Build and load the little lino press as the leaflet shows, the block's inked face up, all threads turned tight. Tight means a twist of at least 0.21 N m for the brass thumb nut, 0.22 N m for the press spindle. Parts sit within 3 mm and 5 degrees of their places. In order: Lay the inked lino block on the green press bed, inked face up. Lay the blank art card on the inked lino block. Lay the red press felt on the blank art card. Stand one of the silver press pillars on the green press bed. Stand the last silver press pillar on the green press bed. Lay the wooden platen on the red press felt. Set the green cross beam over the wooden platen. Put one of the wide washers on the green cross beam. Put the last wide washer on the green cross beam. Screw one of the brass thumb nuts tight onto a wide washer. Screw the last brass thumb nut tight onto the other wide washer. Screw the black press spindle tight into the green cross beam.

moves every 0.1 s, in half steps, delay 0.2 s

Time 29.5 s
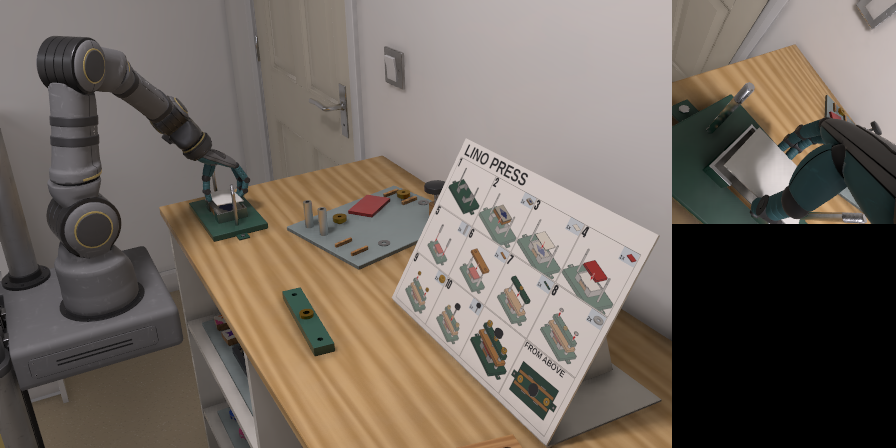C526 R427666634495600493591508542055t513505605i520573605m506573605e388573562

R501510498
R500506500502500501500
R501504503502500501500
R501504503506500501500
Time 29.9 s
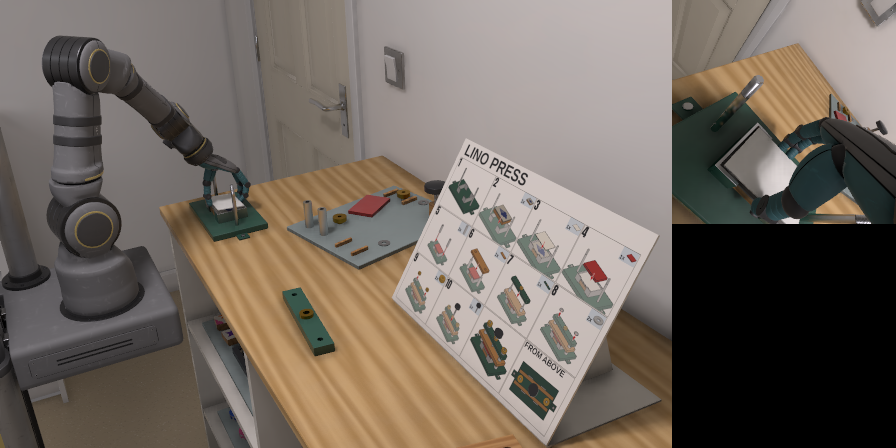C526 R427668634494600493591508542055t513505605i520573605m506573605e389574563

R502502501510500504500
R503502499510500504500
R506502499507500500500
R506502499506500494500
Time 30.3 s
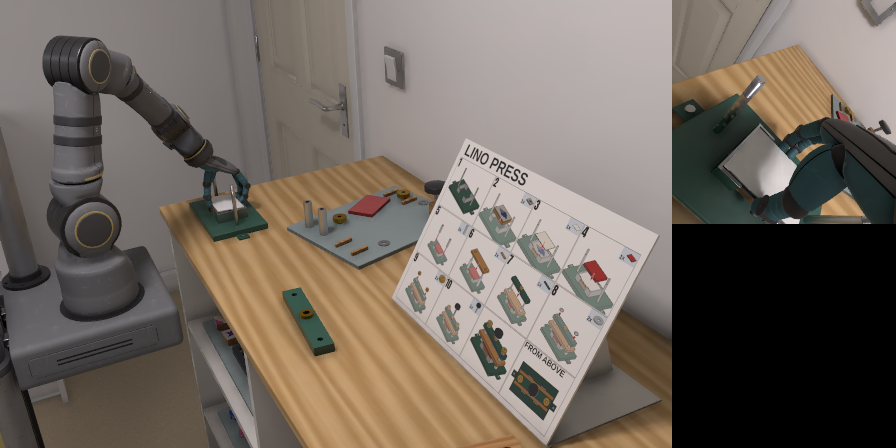C526 R427669635493600497590508542055t513505605i520573605m506573605e389574562

R504504498506500490500
R499504497505500489500
R499504497504500490500
hold
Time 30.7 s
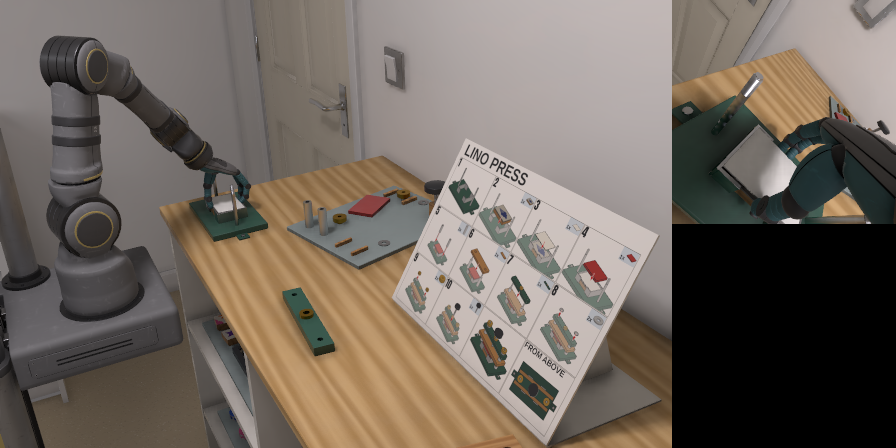C526 R427670635497600500591503542055t513505605i520573605m506573605e388574562

R501504498t501503500m500499500
hold
hold
Rt500502500i499500500
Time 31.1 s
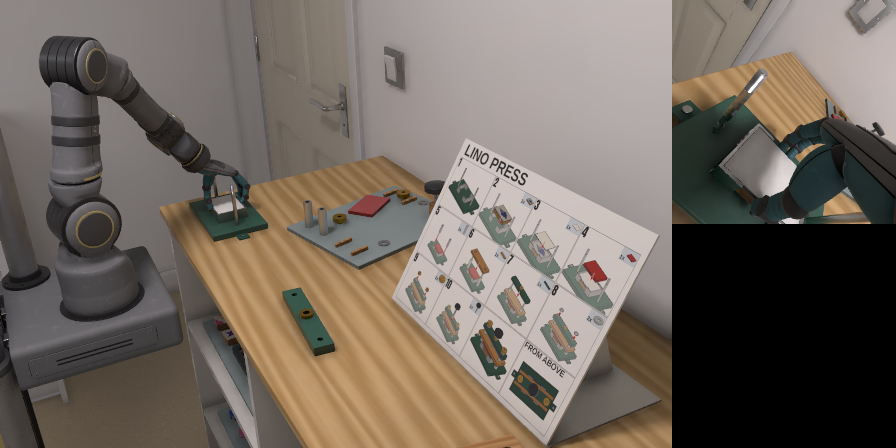C526 R427670635499600501591500542055t513505604i520573605m506573605e388574562

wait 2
R501498498t500501500i501500500m500499500
R501496498t500501500i501500500m500500501
Rt500499500i500501500m500501500
R503492499t500498500i500502500m500502500
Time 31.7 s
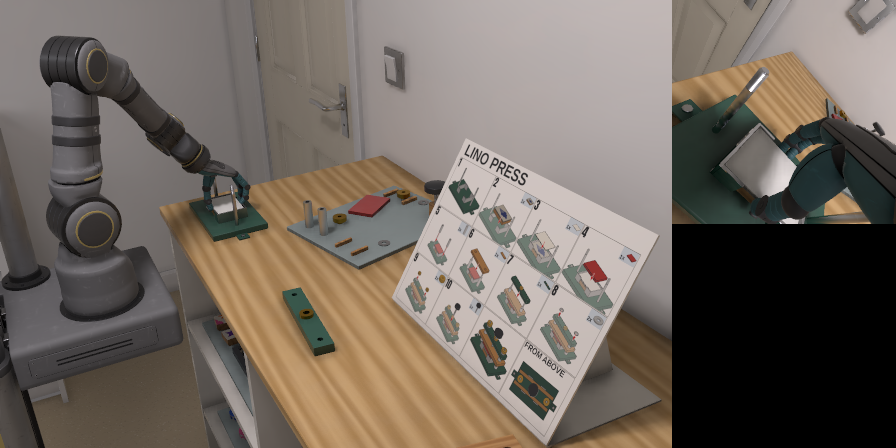C526 R427670635499600501591500542056t513505604i520574605m506573605e388574562

R504476500t500497500i500503500m500503499
R514460500500504500500t500497500i500503500m500504500
R552458497500518500500t500495500i500505500m500506500
R595466496500532500500
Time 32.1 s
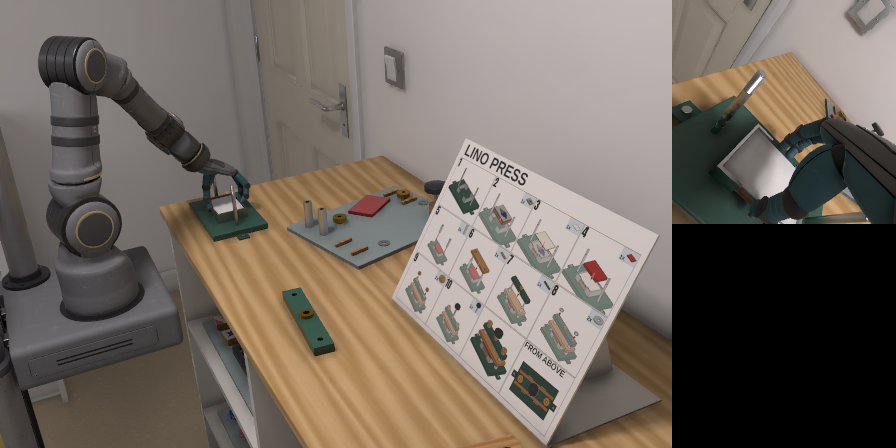C526 R427668635500600501591500542061t513502604i520576605m506576605e386573561

R635480495500544500500
R658492493500552500500t499499500
R670500493500556500500
R673504491500558500500
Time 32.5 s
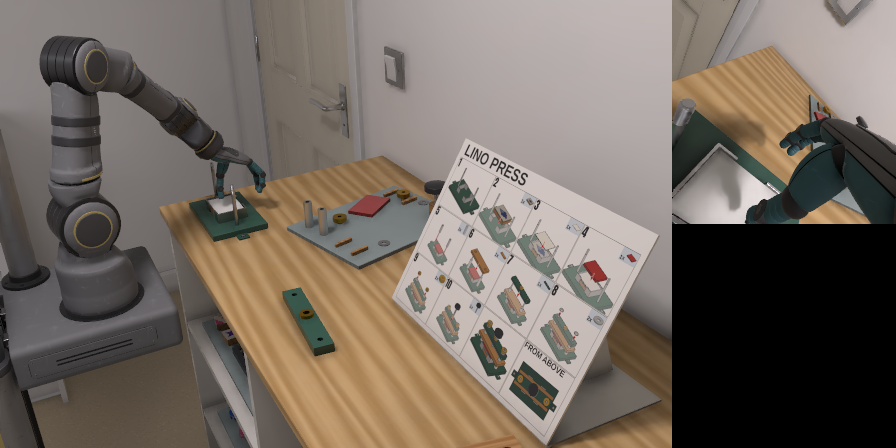C526 R441663634499600501596500526070t513498604i520580605m506581605e393575564

R675504492498558499500
R676506490498558499500
R675506492499558497500
R675506492499558497500
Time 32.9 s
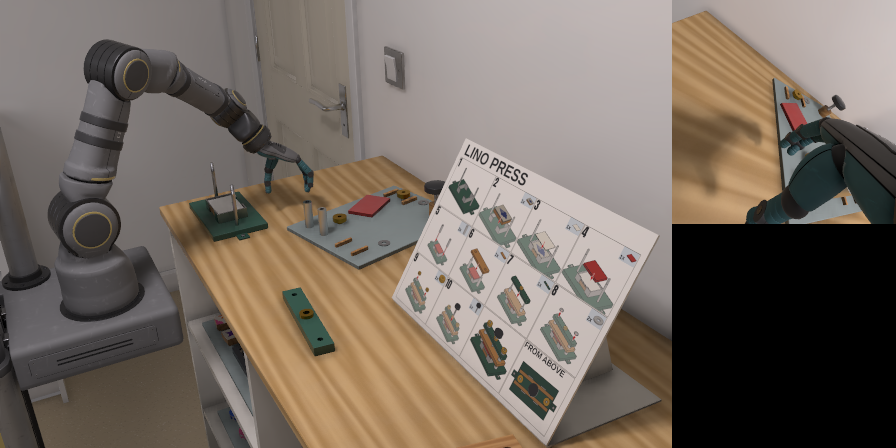C526 R468663633499600501600501495070t513498604i520580605m506581605e409582572

R667506494499556497500
R652510494499550497500
R610522494499536497500
R564532495501522498500
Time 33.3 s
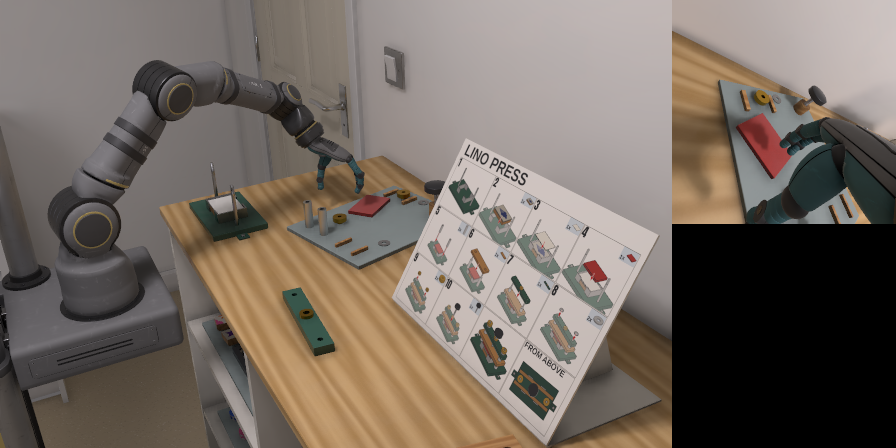C526 R496664632499600500593501464070t513498604i520580605m506581605e424599582

R530530498
R511520497
R506510499
hold
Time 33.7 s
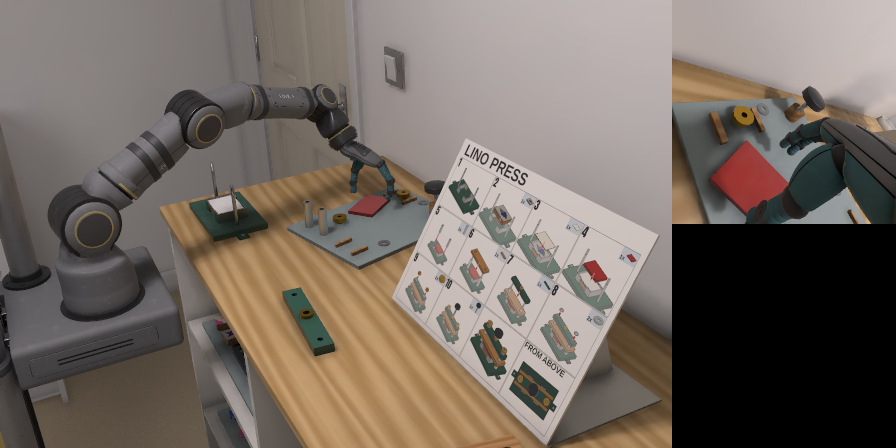C526 R506669632499600500588501453070t513498604i520580605m506581605e428608586

hold
hold
R491512499498500499500
R485522502
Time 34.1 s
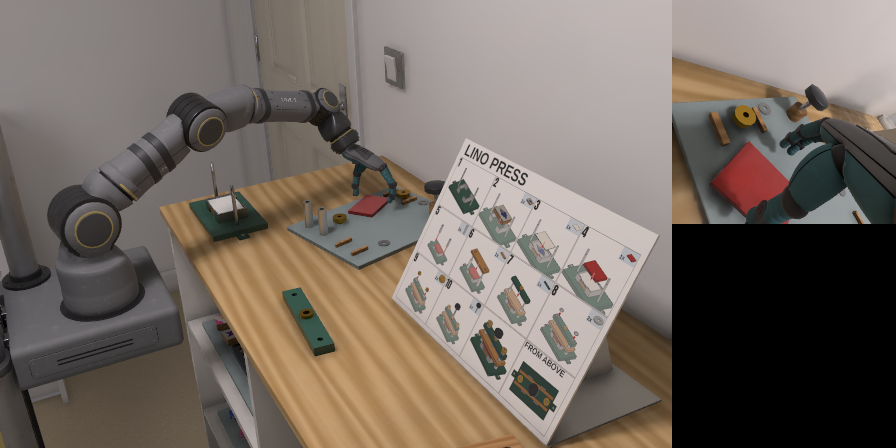C526 R507669632500600500588500453070t513498604i520580605m506581605e428609586

R485528502
R489526503
hold
R498508499
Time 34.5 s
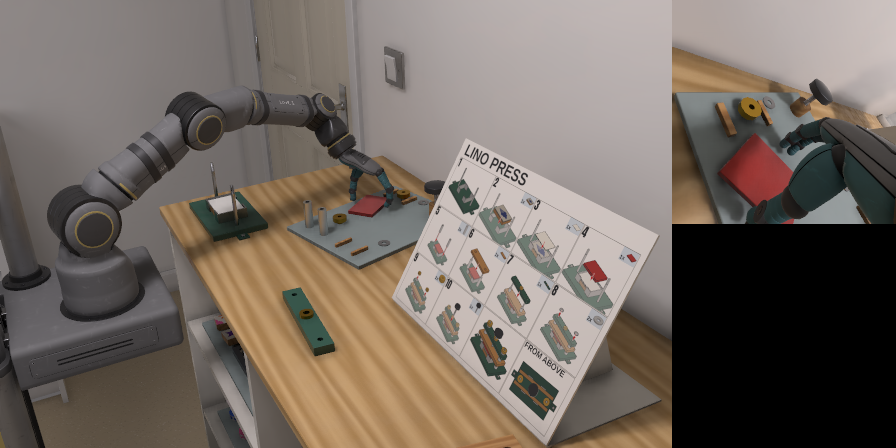C526 R505673632500600500588499453070t513498604i520580605m506581605e428608587

Re506502494
hold
R501500498
hold
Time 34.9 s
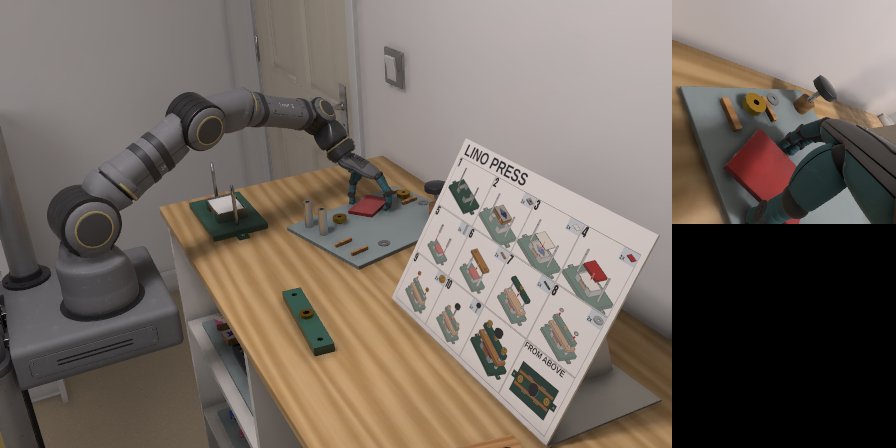C526 R505674632500600500588499453070t513498604i520580605m506581605e428609586

hold
Rt500503500i500497500m499497500
Rt500505500i500495500m500495500
Rt500505500i500495500m500495500
Rt500505500i500495500m500495500
Rt500502500i500499500m500499500
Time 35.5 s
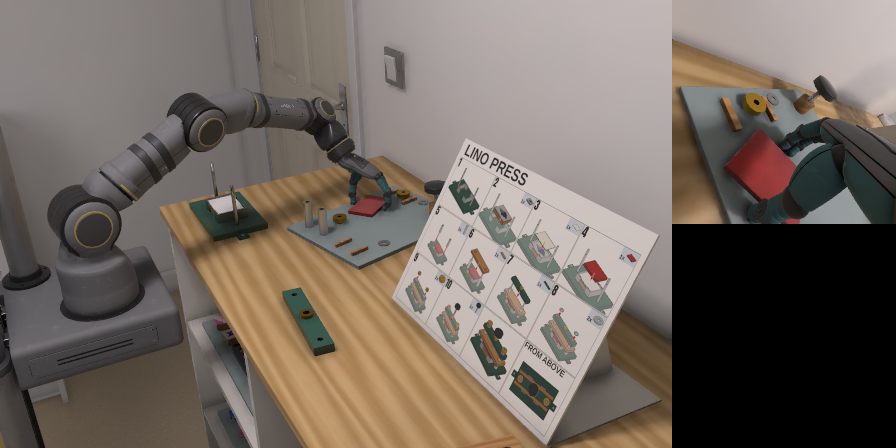C526 R505674632500600500588499453062t513502604i520576605m506577605e429609586

Rt500507500i500497500m500497500
Rt500512500i500494500m500494500
Rt501514499i500493500m500492499
R499496497m500494499
R497480498t501511500
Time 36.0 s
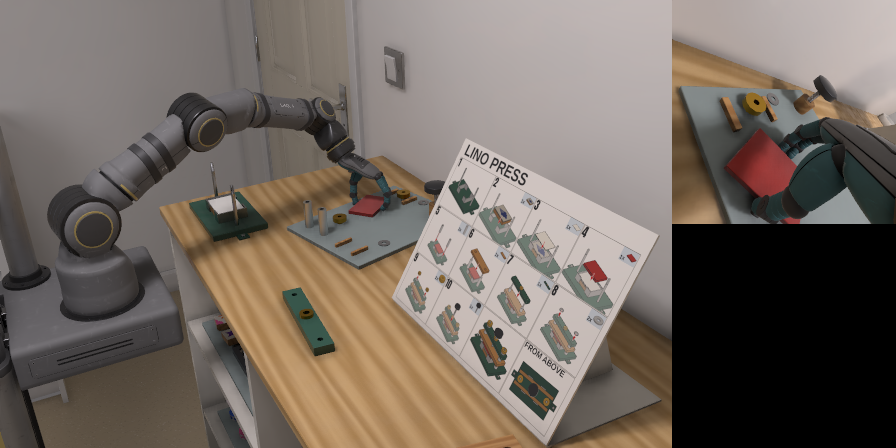C526 R505674632500600500588499453054t512507605i520573605m506574605e429609586

R488460497500496500500t500505500i500496500m500497500
R452452494499484502500t500499500i500499500m499500500
R409454490496470502500
R369464491496458502500t500502500i499498500m500499500
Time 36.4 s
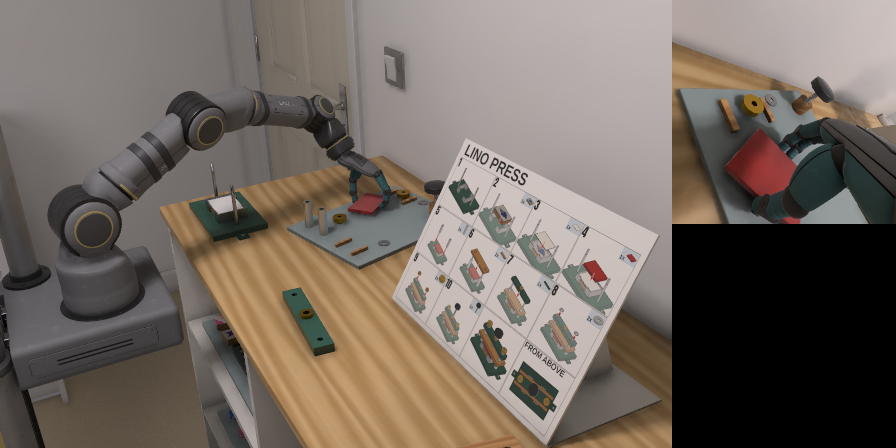C526 R504671632500600500589499454054t513506605i520573605m506573605e427605585

R343472494495450504500t501507500i499497500m500497500
R331478505497446505500t501510500i500495500m500496500
R328480518496444507500
R329478532496442507500t500507500i500496500m500497500
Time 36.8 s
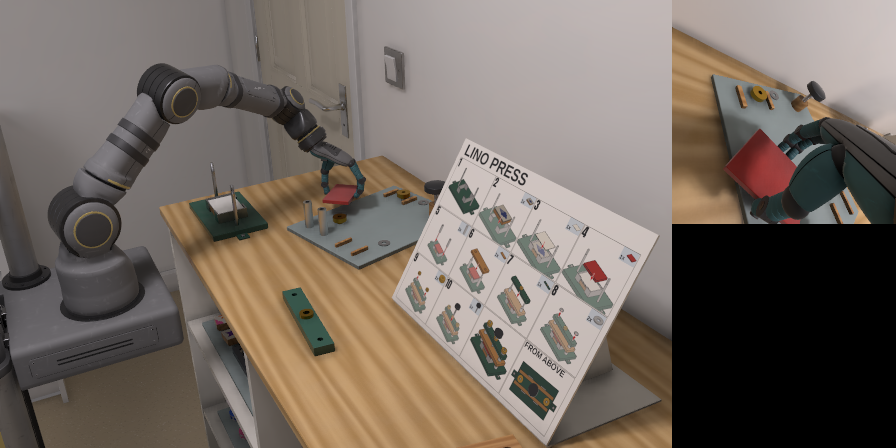C526 R484665632500600498597500474055t513506604i520573605m505573605e414587576

R331478540496442507500t500505500i500497500m500498500
R331476536496442507500t500504500
R332476522496442507500t500503500i500498500m500499500
R341478497496444507500
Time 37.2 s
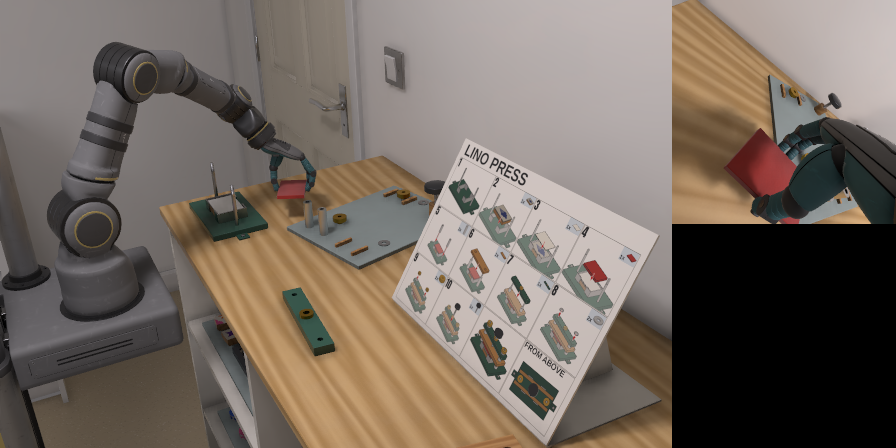C526 R457662637498600495600502505054t513506605i520573605m505573605e401578570

R357484476496448507500t500503500
R396502470499462506500t500504500
R437520477500476504500i499497500
R472526487m500498500
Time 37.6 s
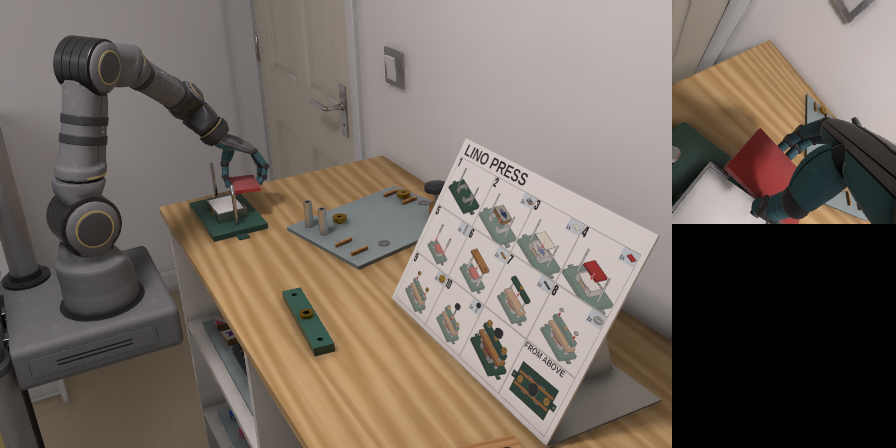C526 R432659637497600493594505535055t513505604i520573605m505573605e387573561

R489520495
R497510498499498502500
hold
hold
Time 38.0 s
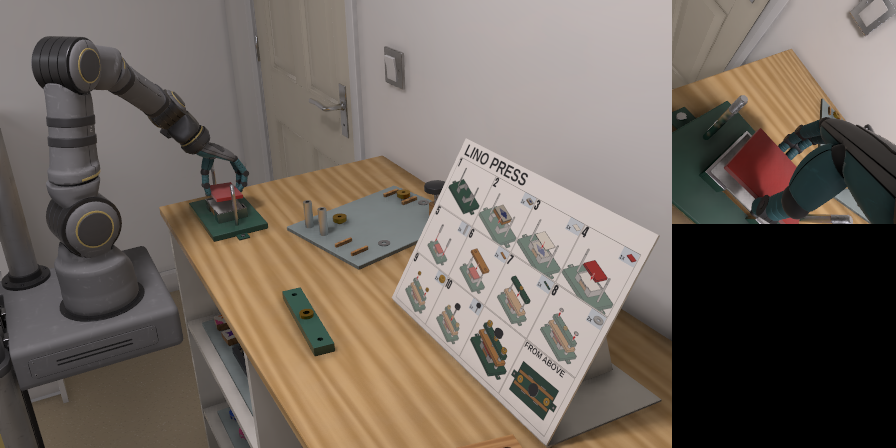C526 R427662634496600492591506541055t513505604i519573605m505573605e386573560

hold
R503510499m500499500
R503520502497500501500
R503524502
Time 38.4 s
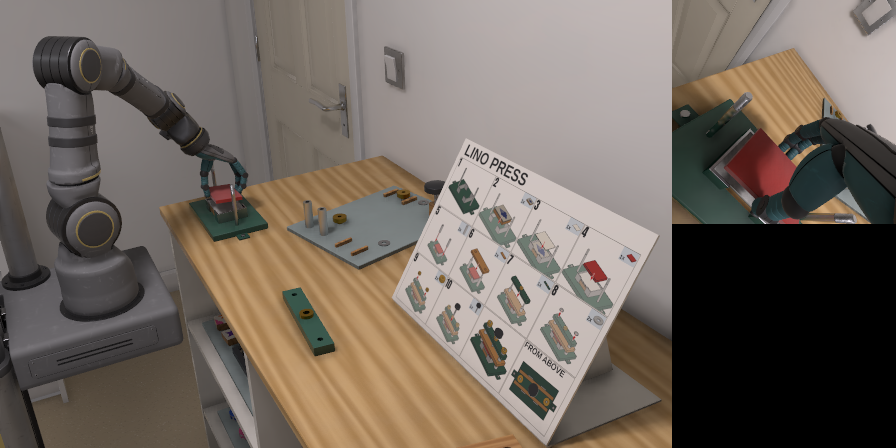C526 R426663634496600492591507542055t513505604i519573605m505573605e386573561

R504520500
R503514499498500499500
R501510498
R500508500500500500500
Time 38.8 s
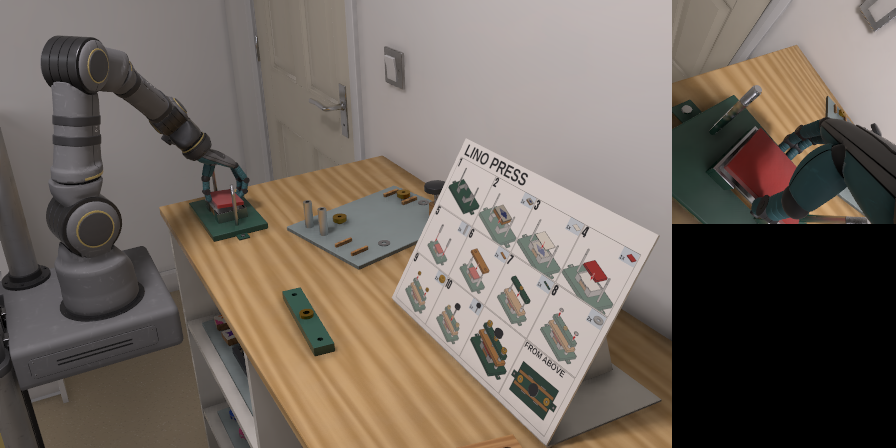C526 R427666635496599490591508541055t513505604i519573605m505573605e388574563

R501504503503500499500
R501504503505500503500
R502502501508500505500
R506502499
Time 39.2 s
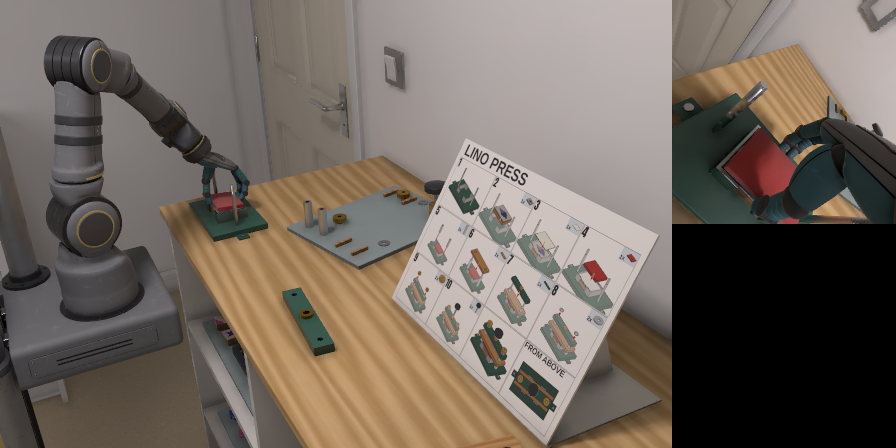C526 R426667635496600491591507542055t513505604i519573605m505573605e389574563

R506502499507500500500
R506502499506500494500
R501502498506500490500
R499504497505500489500
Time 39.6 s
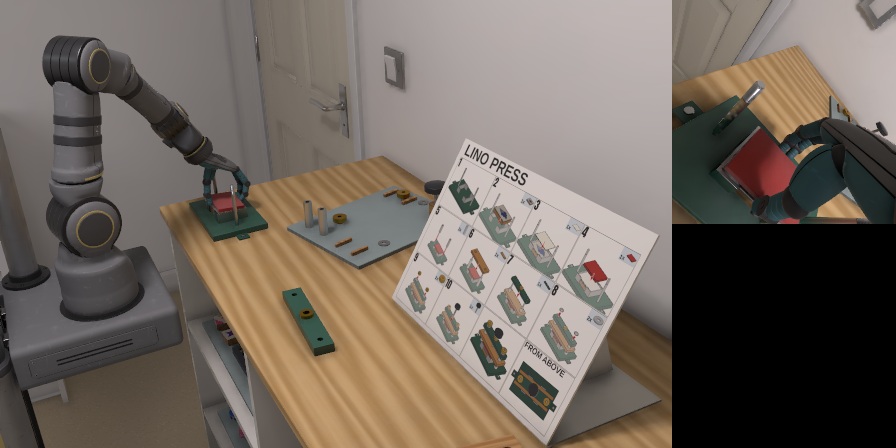C526 R427668635495600495591506542055t513505604i519573605m505573605e389574563

R499504497505500492500
hold
R501502498502500497500
hold
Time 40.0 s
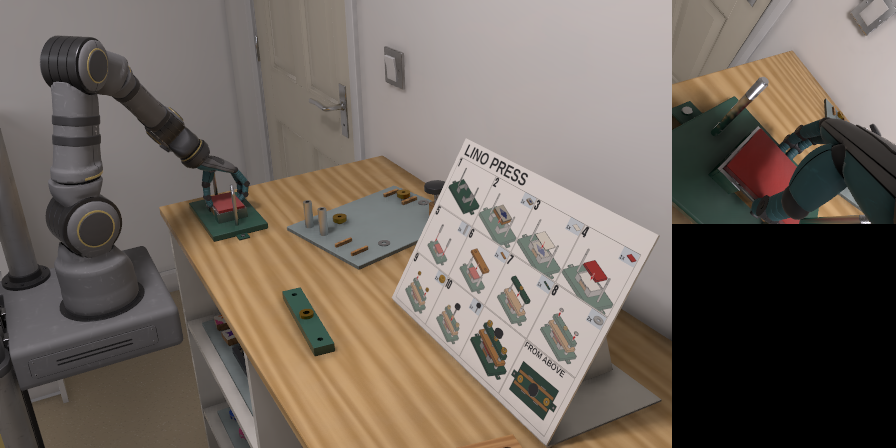C526 R427669635500600498591501542055t513505604i519573605m505573605e388574562

hold
R501500498
Rt499504500i501498500
hold
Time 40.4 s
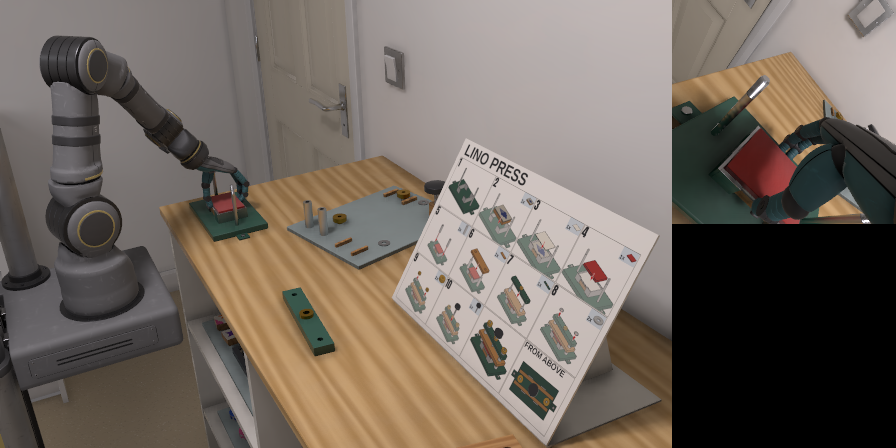C526 R427669635501600498591500542055t513505604i519573605m505573605e388574563

hold
Rt500502500i500499500
R503498499t501500500i499500500m500499500
R503496499t500499500i499501500m500501500
R503492499t500498500i500502500m500502500
R503476499t500498500i500503500m500503500
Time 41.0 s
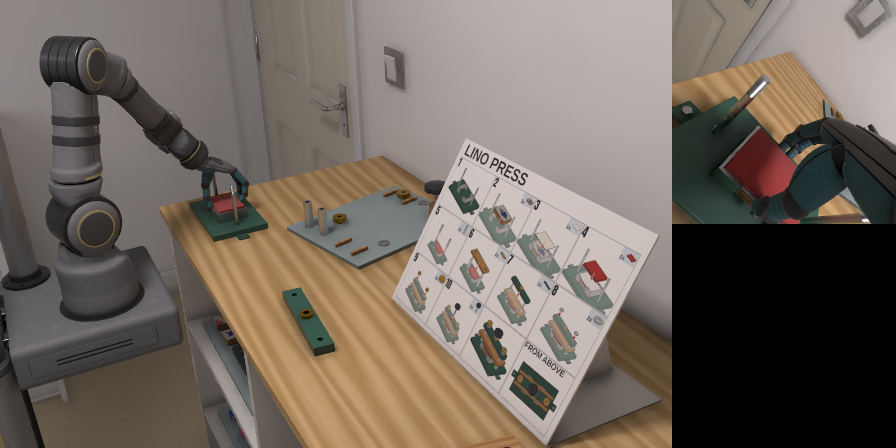C526 R427669635501600498591500542056t513505604i520573605m505573605e388574562

R512456500t500497500i500503500m500504500
R548446499502498501500t500494500i500506500m500506500
R587444493502496501500t500495500
R621452469502494501500t500497500
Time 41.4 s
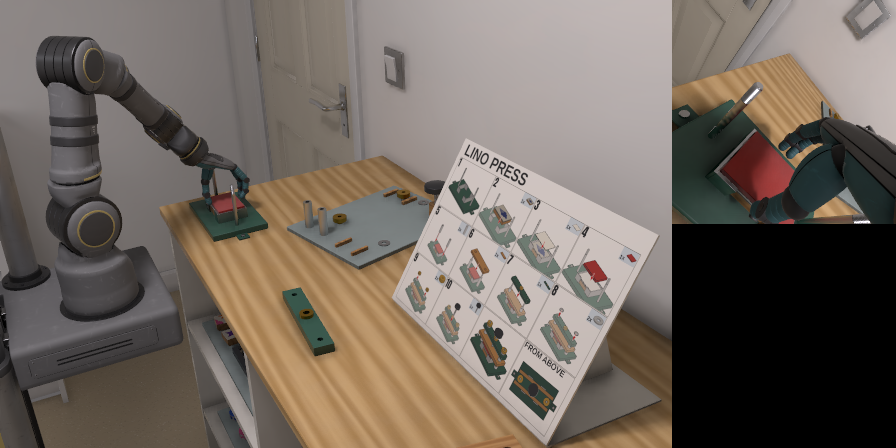C526 R428665635501600498591499542062t512502604i520577605m505577606e385573560

R639462441502494501500
R645470416502492501500
R646474407503492499500
R645476409503492499500
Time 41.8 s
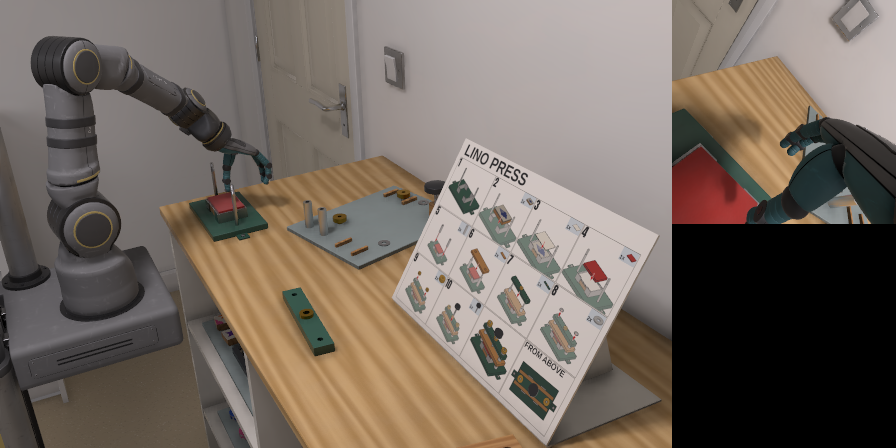C526 R445658630500600499590501544070t512498604i520581605m505581605e386573558

R637480421
R603498442501494498500
R566518463
R532524482
